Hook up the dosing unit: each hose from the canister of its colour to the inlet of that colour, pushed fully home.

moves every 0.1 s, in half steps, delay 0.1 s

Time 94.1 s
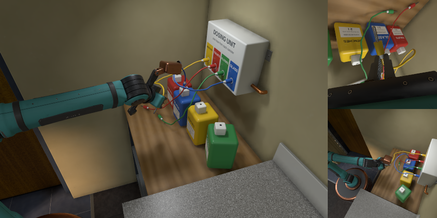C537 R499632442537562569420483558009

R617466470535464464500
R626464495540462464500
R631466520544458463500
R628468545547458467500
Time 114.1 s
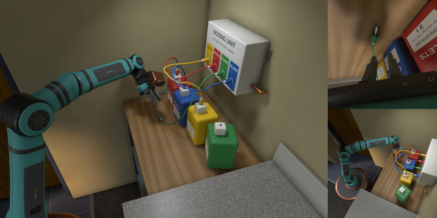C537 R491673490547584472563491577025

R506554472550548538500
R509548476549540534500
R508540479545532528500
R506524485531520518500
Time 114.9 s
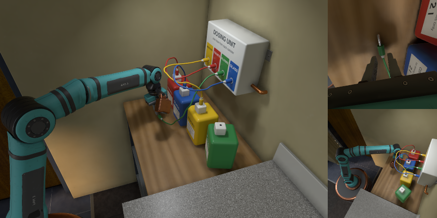C537 R493685485515599497587488548025

hold
R504508489512502507500
R508520479525502512500
R513530473532504517500
R513534473530504516500
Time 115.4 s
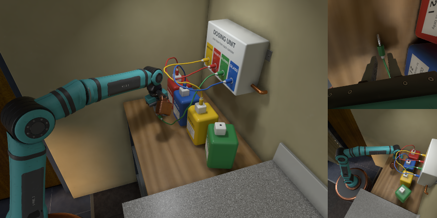C537 R494686484513599502587488547025

R512536481522504510500
R509534488513502505500
R505524493
hold
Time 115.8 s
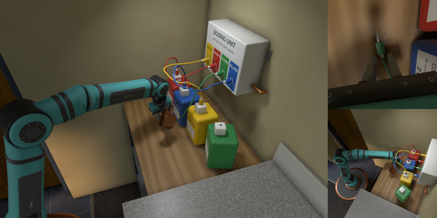C537 R496693480506599516589488544025

hold
hold
R499498497500500500475
hold
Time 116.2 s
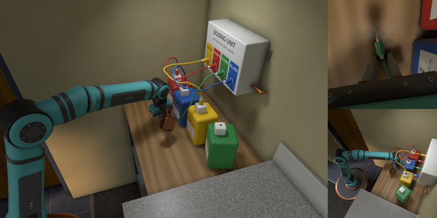C537 R496694480506598517589487544025

hold
hold
R498496499498500499500
R498492499485500494500
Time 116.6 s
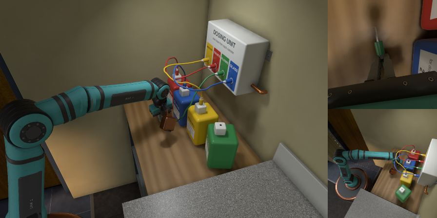C537 R496694480505598517589488544009

R497486501473500487500
R497482503462500481500
R499482504458500480500
R497486501470500484500
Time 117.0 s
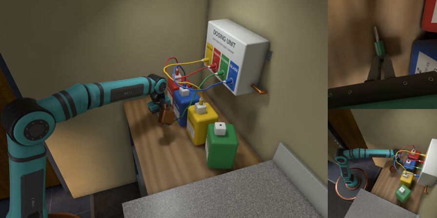C537 R496693481512599502588488546009

R500490500
hold
hold
hold
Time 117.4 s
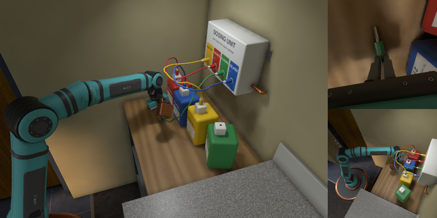C537 R496691481518598492588488547009

R490468486496494499500
R482436469491488496500
R472404440485470490500
R468392415478454485500
R468388398477438483500
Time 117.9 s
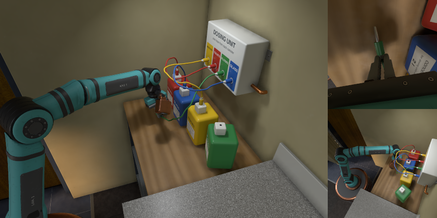C537 R494684477520597489584489553009

R473388391477428481500
R479388393482422480500
R486390396486420482500
R495392402488420480500
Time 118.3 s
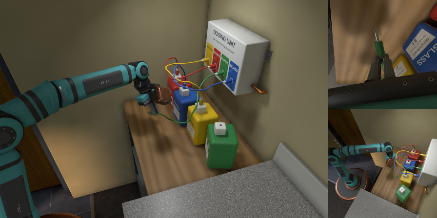C537 R489666461535593488557490582009

R508396407491420479500
R521398412494420476500
R536402417497422475500
R553408422499424470500
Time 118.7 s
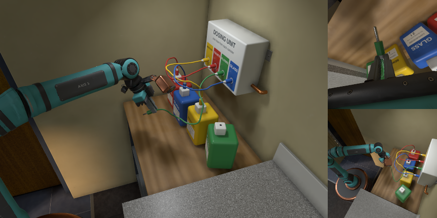C537 R490649445547588502513491599009

R568414428502428467500
R583424433505436464500
R591434441509444460500
R597444447513450460500
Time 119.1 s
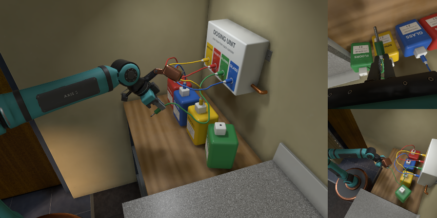C537 R500635434556580524471492595009

R600452452515456461500
R602458458517462461500
R600464461519466462500
R599470465521472463500
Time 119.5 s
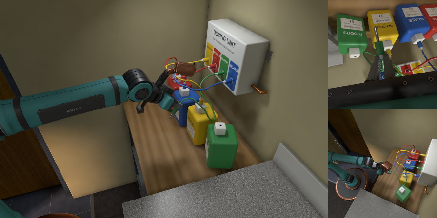C537 R516628426561565545445494583009

R598476469522476464500
R599482471524480464500
R598484473526482465500
R601488472528482466500
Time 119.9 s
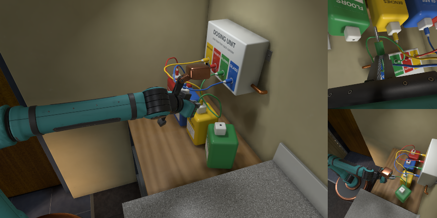C537 R533624421564546561432497573009

R602492475528484466500
R592498477527488468500
R575504482523490473500
R547504488518494481500
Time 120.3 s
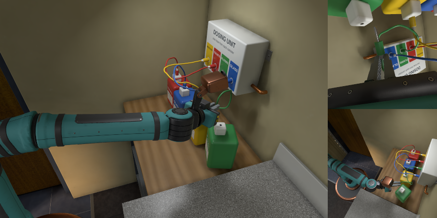C537 R549623417564524573425499567009

hold
hold
R497496501501500498500
R497496501
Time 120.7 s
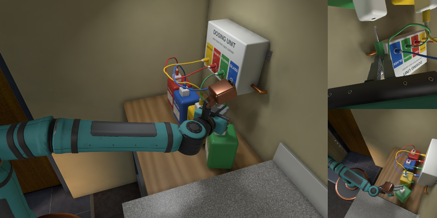C537 R556624415564513576424500565009

hold
hold
R497496503
R496496505
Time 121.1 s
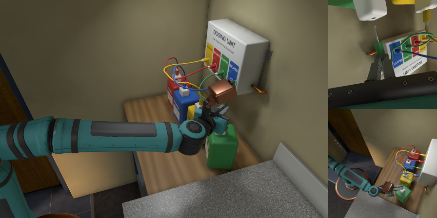C537 R556624415564513576424500565009

hold
R494496504
hold
hold
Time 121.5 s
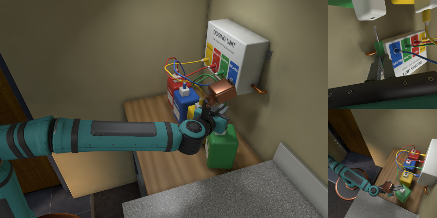C537 R556624415564513576424500565009

hold
hold
hold
hold
